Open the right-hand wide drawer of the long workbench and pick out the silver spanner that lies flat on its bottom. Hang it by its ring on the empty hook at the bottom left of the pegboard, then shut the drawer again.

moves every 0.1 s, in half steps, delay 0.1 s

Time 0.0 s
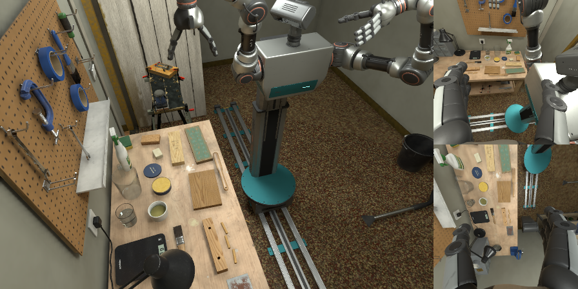C545 R475608466500600500597500525126t500425645i523574647m500574647r477574647e527592519 L619610506410543492490497599126t500576645i523426647m500426647r477426647e706661514

hold
B501500498
B504500494
B509500488
B514500482
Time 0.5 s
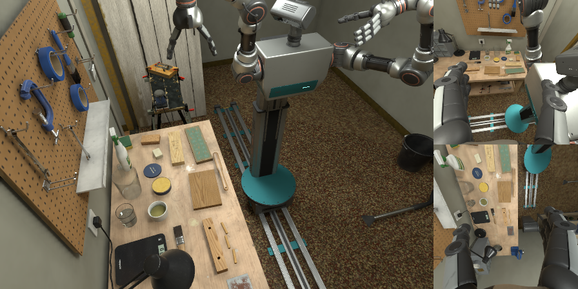C545 R473608467500600499597500524126t500425645i523574647m500574647r477574647e527592518 L618610504410543494491497600126t500576645i523426647m500426647r477426647e705661509

B519500477
B524501471
B528502465
B532502460
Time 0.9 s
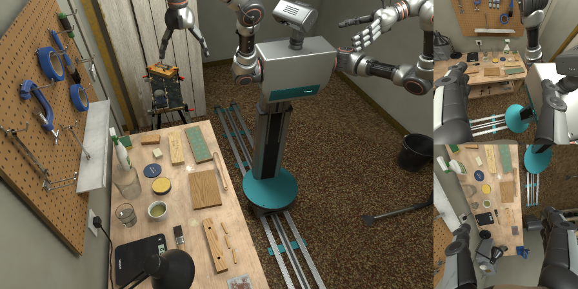C545 R466608467500600500599500515126t500425645i523574647m500574647r477574647e524592513 L613610491410543502500497600126t500576645i523426647m500426647r477426647e700661489

B537503456
B542506452
B546509447
B550510443
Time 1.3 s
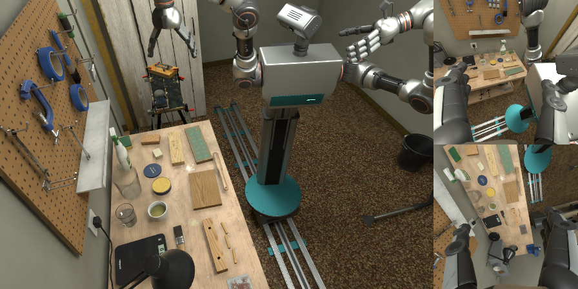C545 R455608469500600500600500500126t500425645i523574647m500574647r477574647e520592505 L605610470411543515515497599126t500576645i523426647m500426647r477426647e691661455

B554513439
B556518436
B559522434
B561525432
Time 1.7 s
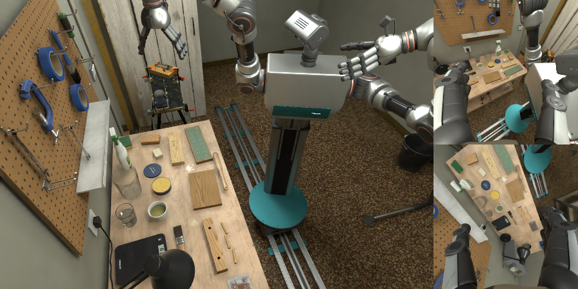C545 R448608471500600500599500483126t500425645i523574647m500574647r477574647e518592498 L595610447415543530532497595126t500576645i523426647m500426647r477426647e680661423

B561529430
B561534428
B560538427
B559542427
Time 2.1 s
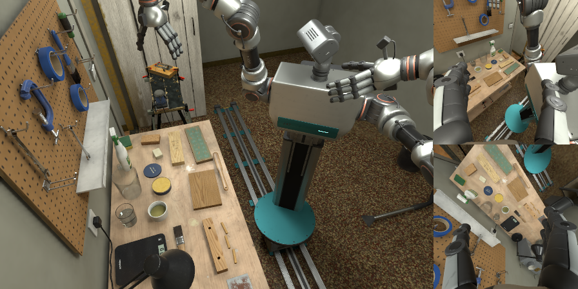C545 R445608475500600500592500462126t500425645i523574647m500574647r477574647e518592486 L583610419424543548552497585126t500576645i523426647m500426647r477426647e660661378

B556545427
B552547428
B549549429
B545550431
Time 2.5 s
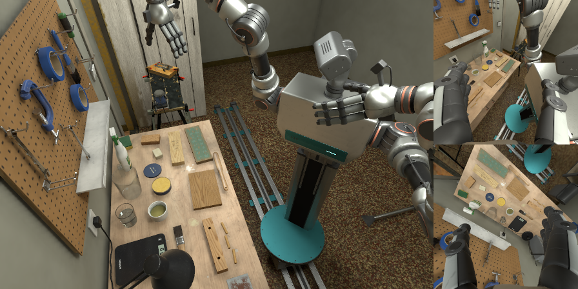C545 R450608480500600500581500442126t500425645i523574647m500574647r477574647e523592475 L573610395436543564570497571126t500576645i523426647m500426647r477426647e637661337

B540550432
B534549435
B530548438
B526546441
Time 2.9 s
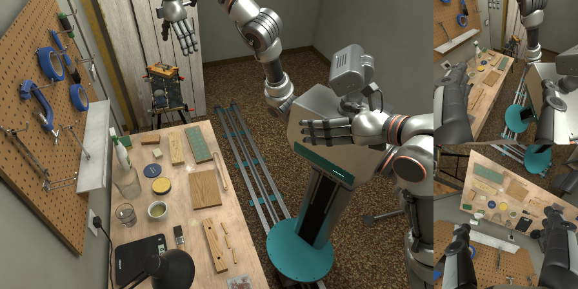C545 R462608486500600500568500426126t500425645i523574647m500574647r477574647e532592465 L564610377451543576583497555126t500576645i523426647m500426647r477426647e614661307

B522544445
B518540449
B514536453
B512533458
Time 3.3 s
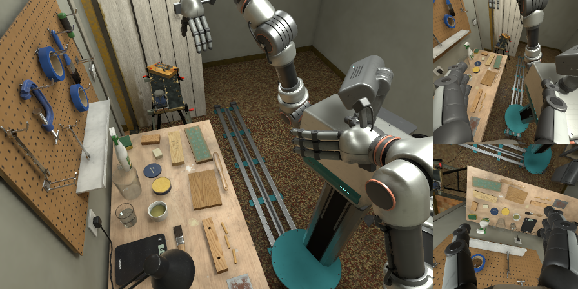C545 R476608491500600500554500416126t500425645i523574647m500574647r477574647e541592459 L558610367465543583591497541126t500576645i523426647m500426647r477426647e595661288

B509529463
B506524468
B505519473
B504516479
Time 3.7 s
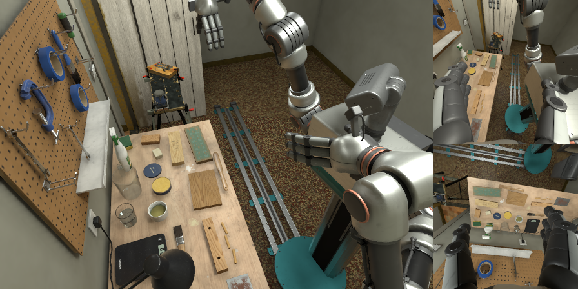C545 R488608495500600500544500410126t500425645i523574647m500574647r477574647e550592454 L555610362475543587596497529126t500576645i523426647m500426647r477426647e579661278

B502512485
B501507491
hold
hold
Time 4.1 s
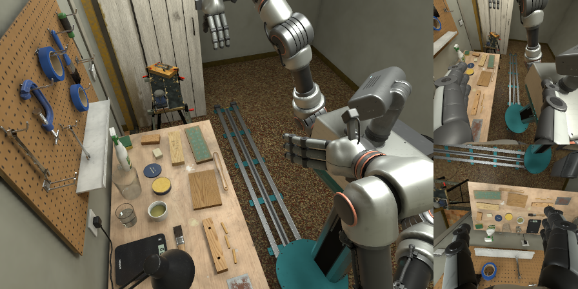C545 R492608496500600500541500409126t500425645i523574647m500574647r477574647e552592453 L554610361477543588596497526126t500576645i523426647m500426647r477426647e576661277

hold
hold
hold
hold
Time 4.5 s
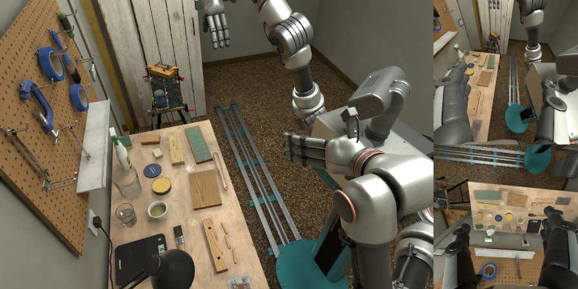C545 R491608497500600500541500409126t500425645i523574647m500574647r477574647e552592453 L554610362477543587596497527126t500576645i523426647m500426647r477426647e576661277

hold
hold
hold
E502500
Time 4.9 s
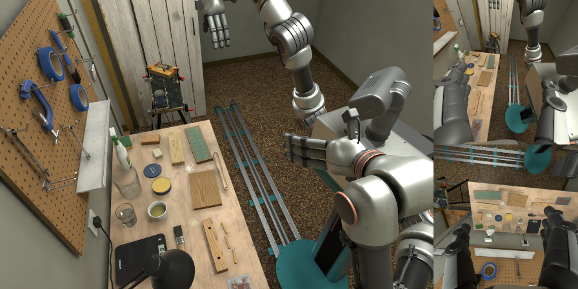C545 R492608497500600500541500409126t500425645i523574647m500574647r477574647e552592453 L554610361477543587596497527126t500576645i523426647m500426647r477426647e576661277

E517499
E546498
E580497
E609496
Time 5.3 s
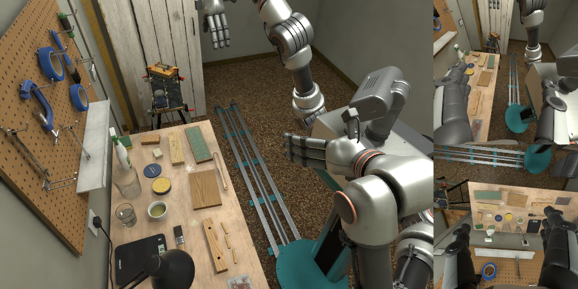C545 R492608497500600500541500409126t500425645i523574647m500574647r477574647e552592453 L554610361477543587596497527126t500576645i523426647m500426647r477426647e576661277

E626495
E629495
E616496
E590497
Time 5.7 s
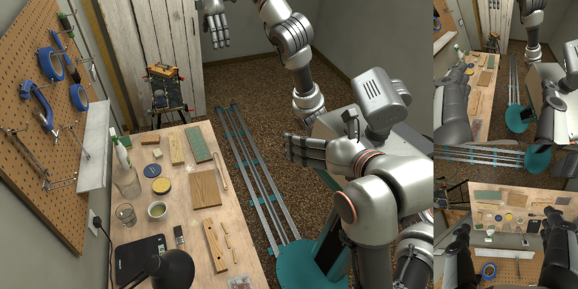C545 R492608497500600500541500409126t500425645i523574647m500574647r477574647e552592453 L554610361477543587596497527126t500576645i523426647m500426647r477426647e576661277

E554498
hold
hold
hold
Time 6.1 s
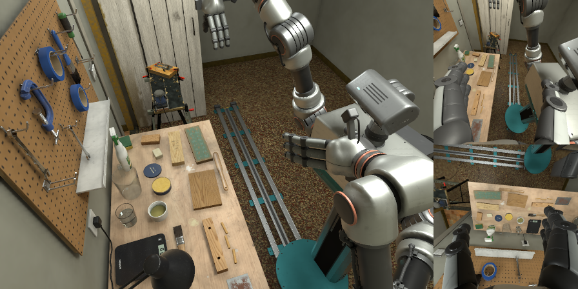C545 R492608497500600500541500409126t500425645i523574647m500574647r477574647e552592453 L554610361477543587596497527126t500576645i523426647m500426647r477426647e576661277

hold
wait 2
R479522510511504496500t500502500i500498500m500498500r500498500
R457548519524506491500t500508500i500492500m500492500r500492500
R439570528535506487500t500512500i500488500m500488500r500488500
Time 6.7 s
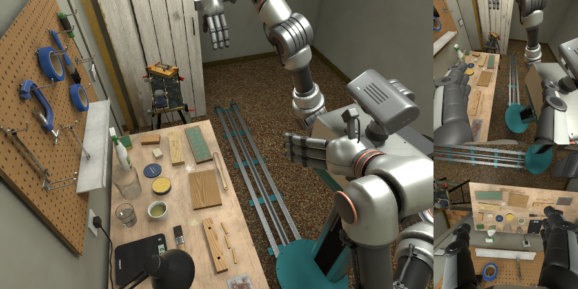C545 R490610498501600503540503408126t500425645i523573647m500573647r477573647e550592452 L555610361477543587596497527126t500576645i523426647m500426647r477426647e576661277

R431586536544506485500t500511500i500489500m500489500r500489500
R431598546551504482500t500509499i500490499m500490499r500490499e429552448
R433604553556502479500t500507499i500489499m500489499r500489499e423564449
R440608561558498476500t500506500i500489500m500489500r500489500e419580448
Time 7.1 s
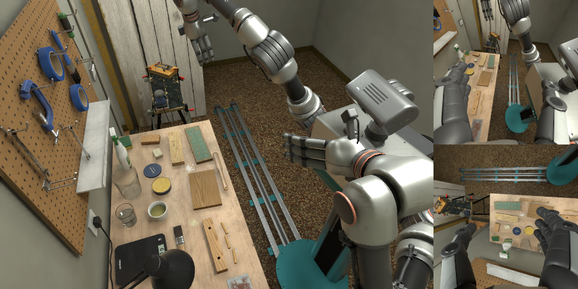C545 R474631508515591539538531413102t500438645i523558647m500558647r477558647e531606440 L554610361477543587596497527126t500576645i523426647m500426647r477426647e576661277

R447612566561492472500t500506500i500488500m500488500r500488500e419594448
R452612570562486466500t500507500i500487500m500487500r500487500e421606450
R456612570561482462500t500508500i500488500m500488500r500488500e424618455
R465610570558478457500t500509500i500488500m500488500r500488500
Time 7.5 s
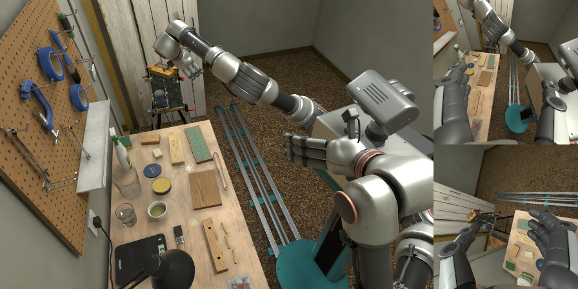C545 R463655524529559576554555436082t500444645i523544646m500544646r477544646e513629430 L554610361477543587596497527126t500576645i523426647m500426647r477426647e576661277

R475604570557474455500t500510500i500495500m500495500r500495500
R483598568553472452500t500510500i500495500m500495500r500495500
R489592563548470447500t500511500i500496500m500496500r500496500
R492588558545470444500t500510500e476652489
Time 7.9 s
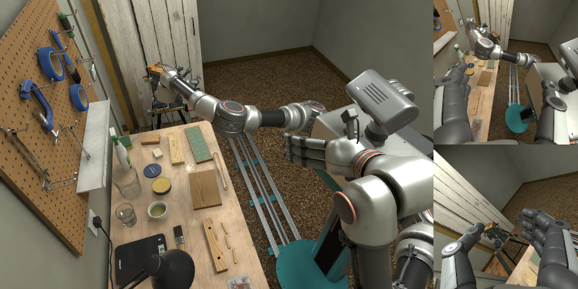C545 R458674538527518595579552468066t500453645i523537647m500537647r477537647e504652425 L554610361477543587596497527126t500576645i523426647m500426647r477426647e576661277

R497586553541470441500t500502500i500499500m500499500r500499500e486652497 Le500500500
R500582549536470438500t500508498i500494499m500494499r500494499
R504578546534472436500t500502500i500499500m500499500r500499500
R510578541533474433500t500505500
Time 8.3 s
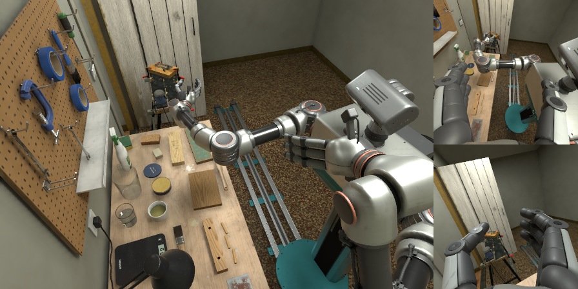C545 R456692550504480598599516500055t500460645i523533646m500533646r477533646e500686425 L554610361477543587596497527126t500576645i523426647m500426647r477426647e576661277

R512576537529476433500t500510499i500497500m500497500r500497500
R517574534527478432500t500502500i500501500m500501500r500501500
R520574531525480430500
R525572528523484429500
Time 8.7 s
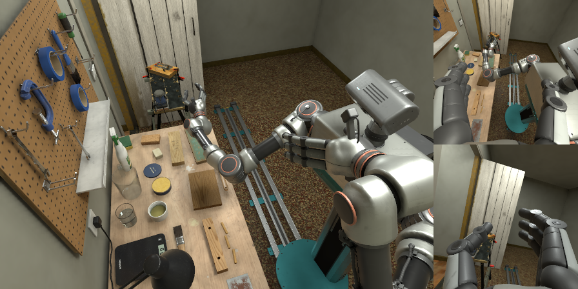C545 R458709558471465589592463515045t500468645i523531646m500531646r477531646e510722430 L554610361477543587596497527126t500576645i523426647m500426647r477426647e576661277

R529570527523486429500
R534570524523488429500i500501500m500501500
R536568522524490427500
R541566519522490427500
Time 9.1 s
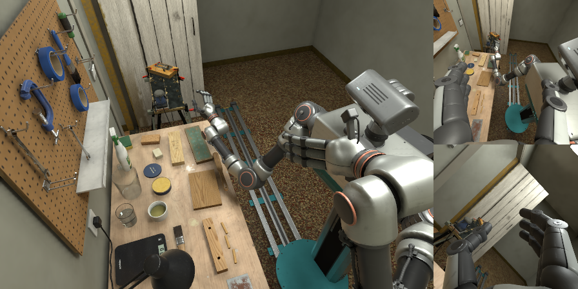C545 R464725564444474579556418513049t500465645i523532646m500532646r477532646e533754444 L554610361477543587596497527126t500576645i523426647m500426647r477426647e576661277

R545564518523492429500
R548562514523494429500e665542627
R550560513526496428500
R555558512528498428500
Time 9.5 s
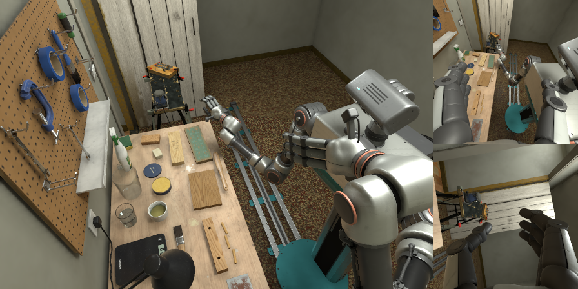C545 R473739567432496573503400498050t500465645i523533646m500533646r477532646e569770470 L554610361477543587596497526126t500576645i523426647m500426647r477426647e576661277

R556554508528498428500
R556550504528498428500
R559550502529500431500
R560548498533500431500
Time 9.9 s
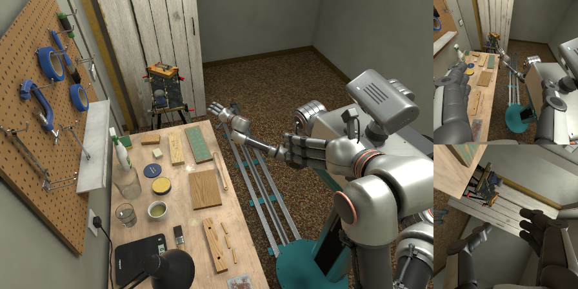C545 R485752569435518574450416477050t500465645i523533646m500533646r477532646e595767490 L554610361477543587596497527126t500576645i523426647m500426647r477426647e576661277

R559544494535498432500e566470545
R558544488537498434500e561470538
R557544484538496437500
R556546477540494437500
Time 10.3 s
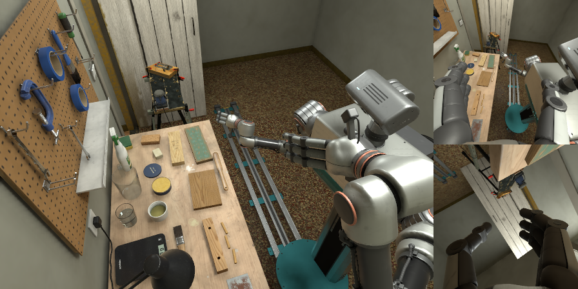C545 R499763568447528580418461459050t500465645i523533646m500533646r477532646e610761500 L554610361477543587596497527126t500576645i523426647m500426647r477426647e576661277

R553548471544490438500
R549548461545486442500
R547552453545482444500e551470509
R543558442546476447500e550466513
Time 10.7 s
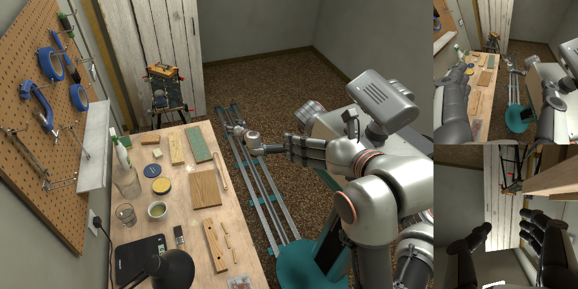C545 R513775560453522585418525448050t500465645i523533646m500533646r477532646e624753503 L554610361477543587596497527126t500576645i523426647m500426647r477426647e576661277

R537562432547468451500
R529566420548460457500
R524570409547454463500
R516572397544448468500
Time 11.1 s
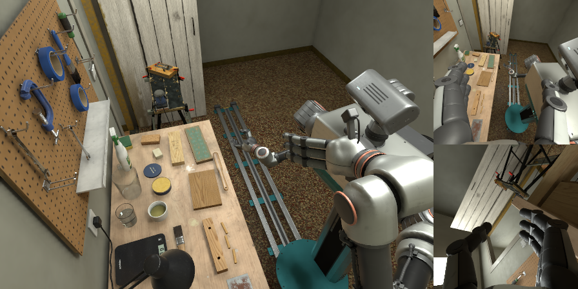C545 R520788543437510577449570449050t500465645i523533646m500533646r477532646e632746506 L554610361477543587596497527126t500576645i523426647m500426647r477426647e576661277

R507572391541442472500e488478545
R499572389540438478500e468484553
R495570390536434485500
R490566396533434489500
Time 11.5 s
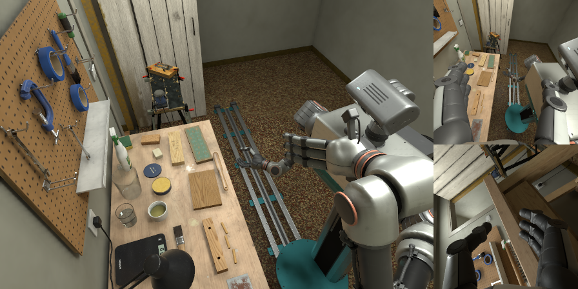C545 R522804518411504545485591462050t500465645i523533646m500533646r477532646e627743516 L555610361477543587596497527126t500576645i523426647m500426647r477426647e576661277

R483562406530436492500
R478552424528442494500
R474544439527450498500
R473536455523458499500
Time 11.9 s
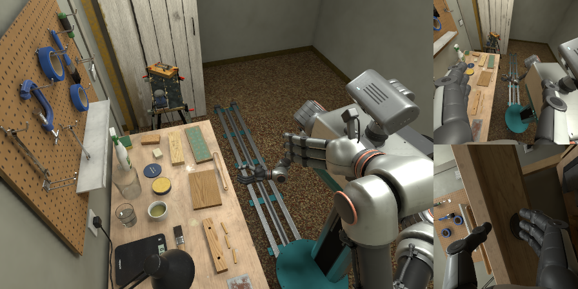C545 R519815499400503507502598480050t500465645i523533646m500533646r477532646e615744522 L554610361477543587596497527126t500576645i523426647m500426647r477426647e576661277

R474528468521464498500
R476522478516470499500
R481516486512478501500
R489508494508488500500
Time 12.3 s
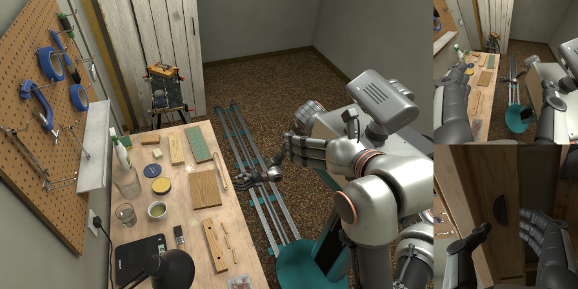C545 R514822491402504480505600498050t500465645i523533646m500533646r477532646e602746525 L554610361477543587596497527126t500576645i523426647m500426647r477426647e576661277

R497504497
R498500500
hold
hold
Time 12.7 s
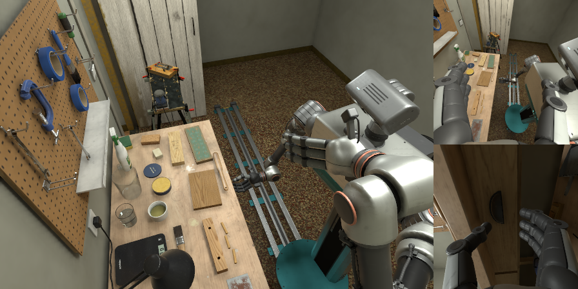C545 R513824490403505475505600502050t500465645i523533646m500533646r477532646e599746526 L554610361477543587596497527126t500576645i523426647m500426647r477426647e576661277

hold
R480494496
R459488491
R447486489
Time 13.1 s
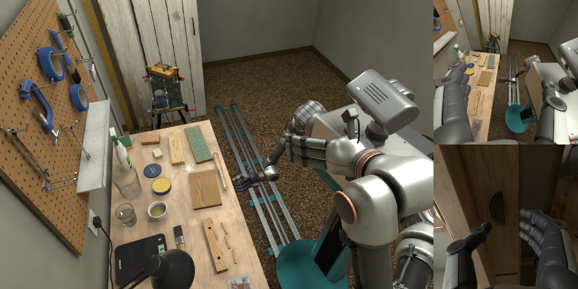C545 R508822489403505475505600501050t500465645i523533646m500533646r477532646e597746526 L555610361477543587596497527126t500576645i523426647m500426647r477426647e576661277

R446486486
R450488487
R455492490
R465494492
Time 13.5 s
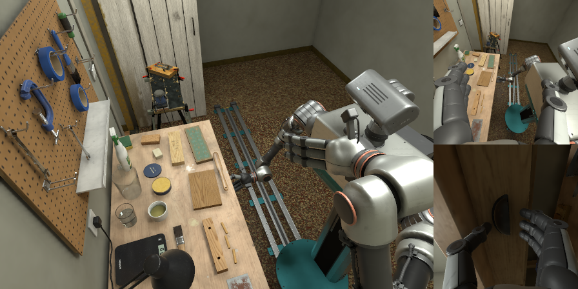C545 R498820486403505475505600501050t500465645i523533646m500533646r477532646e593747526 L554610361477543587596497527126t500576645i523426647m500426647r477426647e576661277

R477498493
R487498495
hold
hold
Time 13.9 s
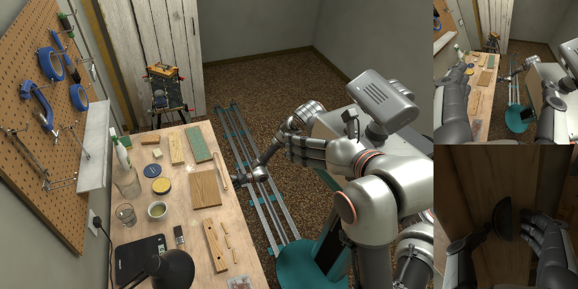C545 R494819485403505475504600501050t500465645i523533646m500533646r477532646e590748525 L554610361477543587596497527126t500576645i523426647m500426647r477426647e576661277

Ri500490501m500490501r500490501
Ri500482496m500482496r500482496
Rt500516499i500482495m500482495r500482495
Rt500518499i500482494m500482494r500482494
R500500500i500483493m500483493r500483493
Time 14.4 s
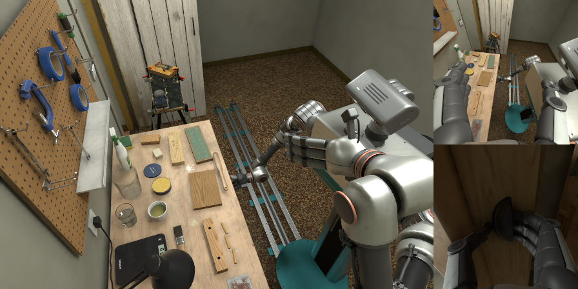C545 R494819485403504475504600501024t500474645i523515643m500515643r477515643e590748525 L554610361477543587596497527126t500576645i523426647m500426647r477426647e576661277

Rt500511499i500484492m500484492r500484492
Rt500508499i500484492m500484492r500484492
Ri500484491m500484491r500484491
hold
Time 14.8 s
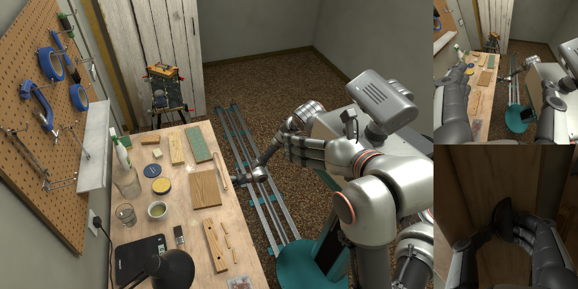C545 R493819485403504475504600501017t500475645i523510641m500510641r477510641e589748525 L554610361477543587596497527126t500576645i523426647m500426647r477426647e576661277

hold
R518498504
R531498509
R552498513
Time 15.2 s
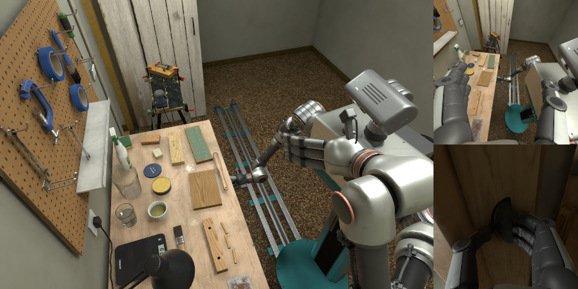C545 R494820485403503475503600501017t500475646i523509641m500509641r477509641e590748525 L553610361477543587596497527126t500576645i523426647m500426647r477426647e576661277

R574498518e548480516
R593496522
R605496527
R613498528
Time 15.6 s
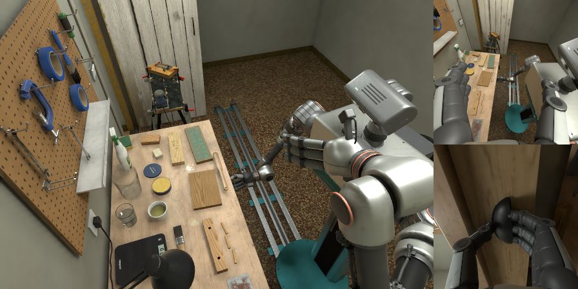C545 R506820488403503475503600501017t500475646i523509641m500509641r477509641e596746526 L553610361477543587596497527126t500576645i523426647m500426647r477426647e576661277

R618498530
R624498531
R626498533
R626498533
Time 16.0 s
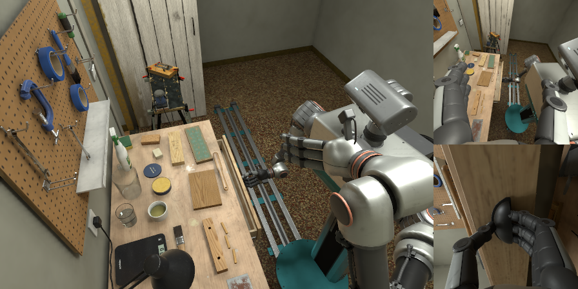C545 R530820495403503475503600501017t500475646i523509641m500509641r477509641e608740529 L553610361477543587596497527126t500576645i523426647m500426647r477426647e576661277

R626498533e556470504
R624498531e557472500
R624498531
R620498530
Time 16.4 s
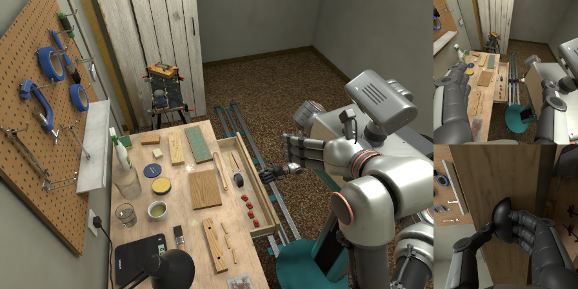C545 R553820500403503475503600501017t500475646i523509641m500509641r477509641e618736529 L553610361477543587596497527126t500576645i523426647m500426647r477426647e576661277

R615498529
R605498527
R597498525
R587498523e517490497
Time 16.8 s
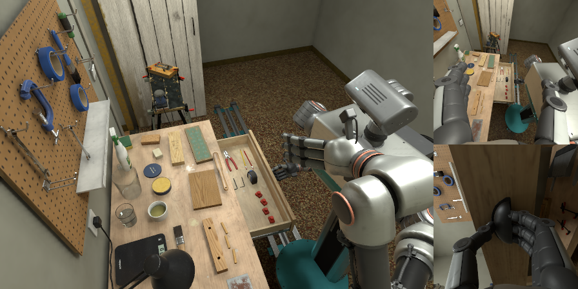C545 R571820505403503475503600501016t500475646i523509641m500509641r477509641e624735526 L554610361477543587596497527126t500576645i523426647m500426647r477426647e576661277

R580498519e513492497
R570498517
R564496516
R554496514
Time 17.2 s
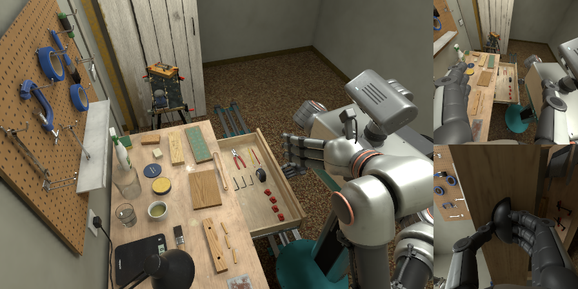C545 R583820508403503475503600501016t500475646i523509641m500509641r477509641e626735524 L554610361477543587596497527126t500576645i523426647m500426647r477426647e576661277

R547498512
R535498508
R525496505
hold
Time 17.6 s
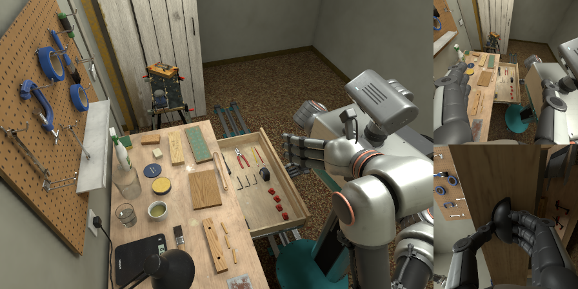C545 R586820509403503475503600501016t500474646i523508641m500509641r477508641e627736523 L554610361477543587596497527126t500576645i523426647m500426647r477426647e576661277

hold
R510500502t500507499i500489494m500489494r500489494
R502502500t500502499i500496498m500496498r500496498
R500502500t500499500i500501500m500501500r500501500
R500502500t500499500i500502500m500502500r500502500
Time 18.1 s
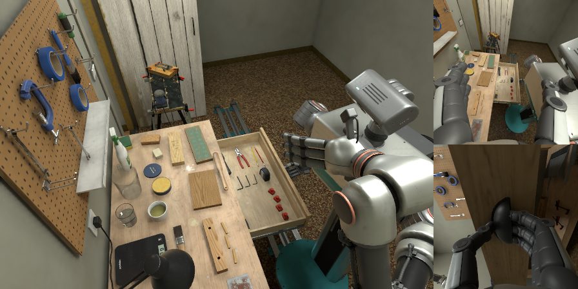C545 R586820509403503475503600501017t500474646i523508641m500508641r477508641e627736523 L554610361477543587596497526126t500576645i523426647m500426647r477426647e576661277

R498504500t500498500i500502500m500502500r500502500
Rt500497500i500502500m500502500r500502500
R496504499t500495501i500508502m500508502r500508502
R496504499t500490500i500518504m500518504r500518504
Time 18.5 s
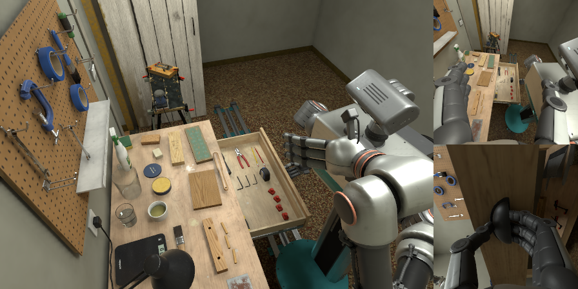C545 R586820509403504475504600501022t500471645i523511641m500511641r477511641e627736524 L554610361477543587596497527126t500576645i523426647m500426647r477426647e576661277

R496504499t500487500i500521505m500521505r500521505
R498504500t500487499i500518503m500518503r500518503
R514502503t500488499i500511502m500511502r500511502
R531500509
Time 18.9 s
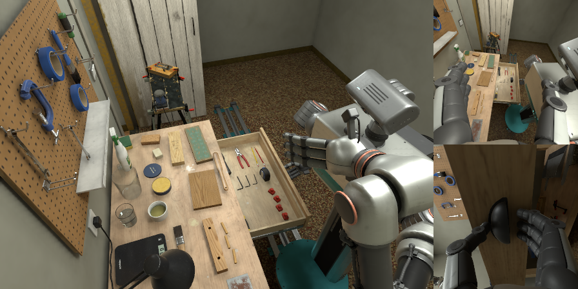C545 R586821509403505475504600501050t500462645i523530646m500530646r477530646e627736523 L554610361477543587596497527126t500576645i523426647m500426647r477426647e576661277

R547498512t500501500r500503501
R553492511502498500500t500505500i500502500m500502500
R542464505512488503500i500501500m500501500r500501500
R524434495525476505500t500505500
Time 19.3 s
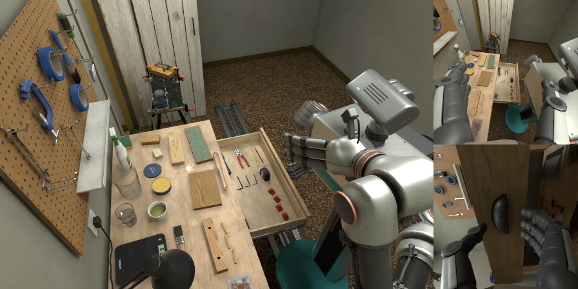C545 R595820511403505474504600502060t500458645i523535647m500535646r477535647e629737521 L555610361477543587596497527126t500576645i523426647m500426647r477426647e576661277

R509414486535468510500e471412586
R499404477538464512500e432410596
R484404468540464513500e407414590
R468410460539464517500e381424577
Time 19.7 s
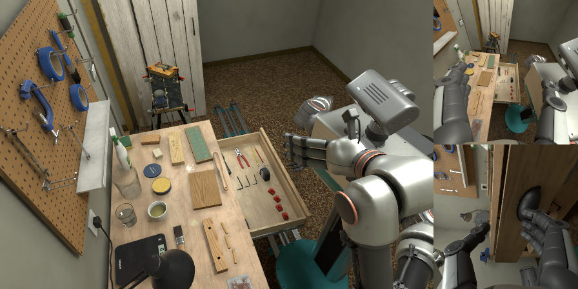C545 R598803508411508456496596526056t500462645i523536646m500536646r477536647e623719538 L555610361477543587596497527126t500576645i523426647m500426647r477426647e576661277

R451420453541462519500e369442560
R436432445541464521500e358450543
R423448439538464524500e352466523
R411464436537464526500e351474507
